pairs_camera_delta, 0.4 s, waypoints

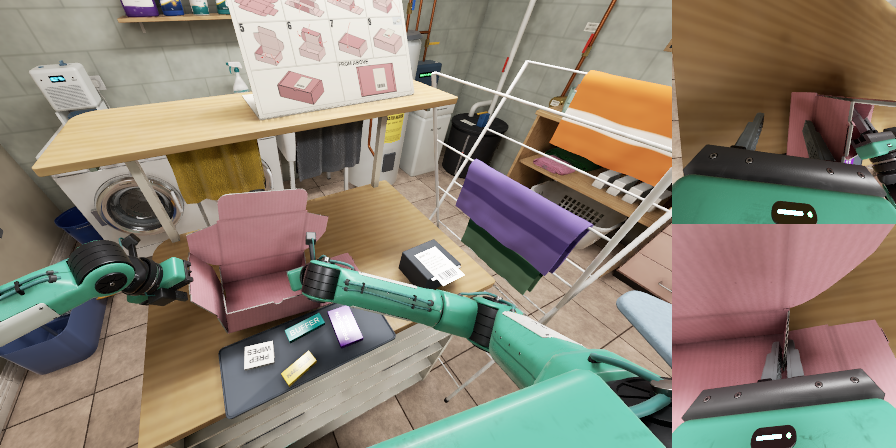R -91 131 748, -29 6 96, 92 -27 29, 8. L -330 153 614, 25 39 89, 88 -47 -4, 58. Base. Camera 637, 0 -74 -67

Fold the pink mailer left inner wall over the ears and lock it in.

R: position x=+4 y=-2 z=+7 rotation rx=-0.2 ry=+0.7 rz=+0.1 grip=-8 | L: position x=+9 y=-7 z=+8 rotation rx=+0.7 ry=-0.9 rz=+0.8 grip=+2
